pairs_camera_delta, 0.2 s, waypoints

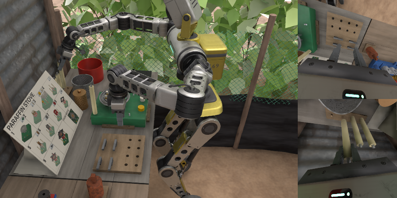R -491 -178 1500, -46 79 40, 34 57 -74, 22. L -111 79 1087, 0 79 61, -4 61 -79, 40. Base. Camera 947, 0 -80 -60

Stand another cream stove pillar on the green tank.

R: position x=+21 y=-29 z=-38 rotation rx=+0.0 ry=+0.2 rz=+0.0 grip=-6 | L: position x=+0 y=+0 z=+0 rotation rx=-0.2 ry=+0.3 rz=+0.3
